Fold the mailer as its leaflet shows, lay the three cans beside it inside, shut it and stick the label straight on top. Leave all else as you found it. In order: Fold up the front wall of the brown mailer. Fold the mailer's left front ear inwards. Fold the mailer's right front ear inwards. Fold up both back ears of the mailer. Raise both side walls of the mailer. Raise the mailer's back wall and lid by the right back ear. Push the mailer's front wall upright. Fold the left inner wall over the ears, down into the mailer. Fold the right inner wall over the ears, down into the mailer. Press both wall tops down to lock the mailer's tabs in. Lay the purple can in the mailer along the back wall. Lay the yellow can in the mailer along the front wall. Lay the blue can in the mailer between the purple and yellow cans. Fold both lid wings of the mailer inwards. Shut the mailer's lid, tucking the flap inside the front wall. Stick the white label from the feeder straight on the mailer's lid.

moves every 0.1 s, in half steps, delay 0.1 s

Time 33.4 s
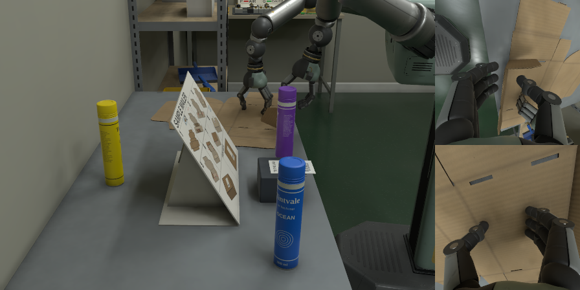C523 R536648679501600500593499464048t500470642i523535646m500536646r477535645e590548722 L565624630470595504406470513038t500528645i523473647m500473647r477472646e575520564

R501468507t500528490i500482497m500482497r500481497 L478496514500500496500t500511500i500489500m500489500r500489500
R507436512501500503500t500518494i500484497m500483497r500483497e513454515 L449492529499500488500m500493500
R525424536502496505500t500485509i500504503m500504503r500504503 L424490544498498481500
R543428564501490507500t500483510i500505503m500505503r500506503 L410490550497498479500
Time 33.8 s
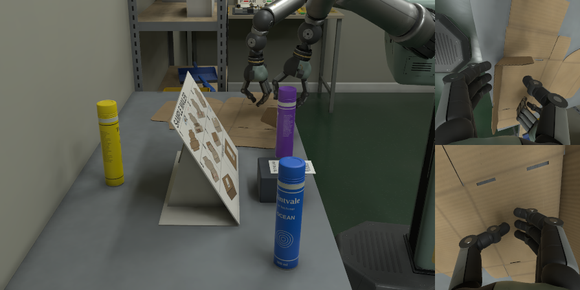C523 R538637683499600501594501465005t500495636i523518644m500518644r477517643e593540727 L554623635478598503403478513058t500538645i523463647m500463647r477462646e574522567

R534458554t500483509i500503503m500504503r500504503 L441494536
Rt500498502i500498500m500497500r500498500 L482498516
Rt500497501i500500501m500501500r500501500
R501498494502500501500t500498501i500498500m500498500r500499500
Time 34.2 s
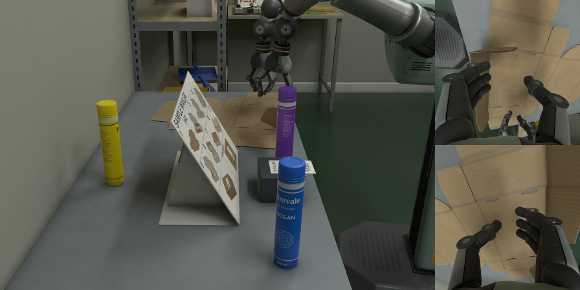C523 R542632690497600500595503468023t500481644i523522646m500522646r477522646e598536735 L547622641484599502402483513059t500539645i523462647m500462647r477462646e572523572

Rr500498500
Rr500498501 L503498499500498500500
hold
L502500501500500500500
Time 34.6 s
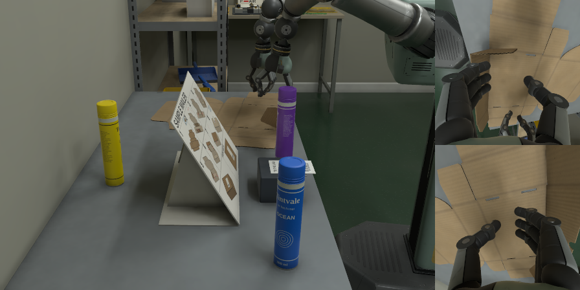C523 R542632690497600501595503468025t500479645i523521647m500521646r477521647e598535735 L547622640484599502402483512059t500539645i523462647m500462647r477462646e572523572

R503500499
R502498501 L500498500
R520478527501496503500 L471504519499500493500
R547454564503490508500 L429512546499498484500
R577456572502488510500 L419538564498498481500
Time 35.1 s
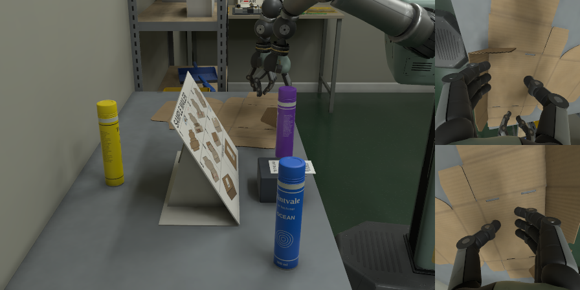C523 R544629694495600501595505470025t500478645i523521647m500521646r477521647e603532743 L542623643488599502402487512059t500539645i523462647m500462647r477462646e570526578

R602476555503490508500 L433568563497500483500
R616498526503492508500e561492568 L449582551499500488500
R618512503502494505500e549498552 L459576540499500493500
R621518491502496505500e538506540 L475564526500500496500
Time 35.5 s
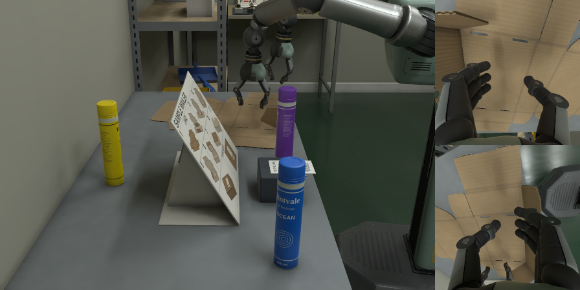C523 R566625704487599502597513477025t500478645i523521647m500521646r477521647e617529759 L528637656500600500401500512059t500539645i523462647m500462647r477462646e566539599

R622522494502496505500e532510535 L488554512501500498500
R604528496503494504500e518514524 L497544501
R576540498501496503500e505522513 L501542498
R532556502502498501500 L501530498
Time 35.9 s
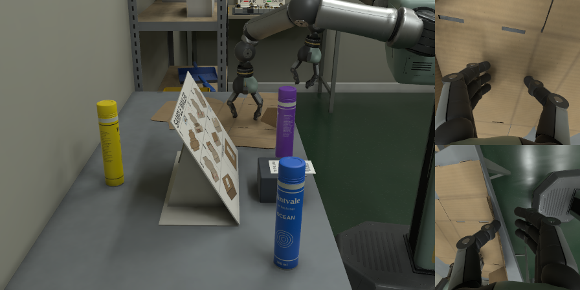C523 R590631703483599503597517481025t500478645i523521647m500521646r477521647e622532765 L525648659501600500401501512058t500539644i523462647m500462647r477462646e566546603

R485568504 L504526497
R452550504500498504500 Lt500501501r500500501
R437514501501500512500 Lt500502501
R439488493502500514500
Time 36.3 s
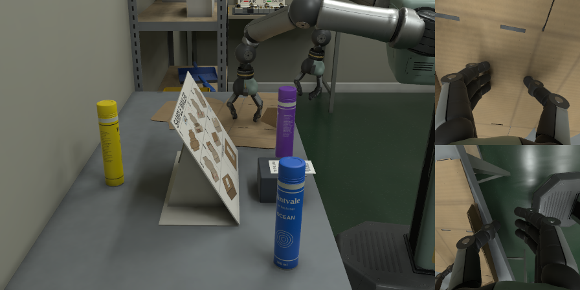C523 R586642704480598504596520482025t500479645i523521647m500521646r477521647e617539764 L525648659501600500401501512059t500538644i523461646m500461646r477461646e566546604

R445480481502500514500 Lt500503502i500501501
R452482466503500512500t500499500 Lt500504502
R461486455503500508500e460484453 Li500501501m500500501r500501501
R467490449e460484448
